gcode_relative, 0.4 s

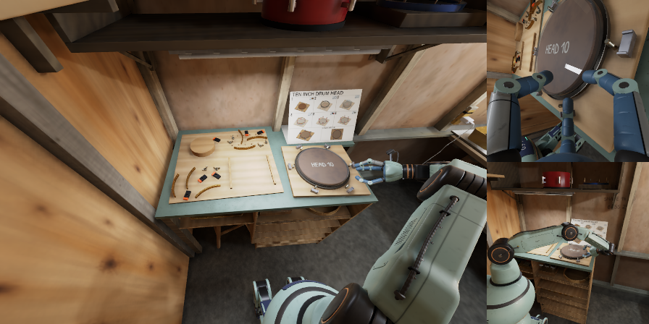R 465 -387 87, 47 72 -51, -29 -42 -86, 48, tips 0 -32 146, 28 16 146, -28 16 146. Base. Head -5 50. Camera 49 203 708, 64 -6 -77, -9 -100 0

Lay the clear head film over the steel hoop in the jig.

G91 G1 X0.5 Y51.7 Z2.7 A-0.5 B0.5 C-0.1 S48.4
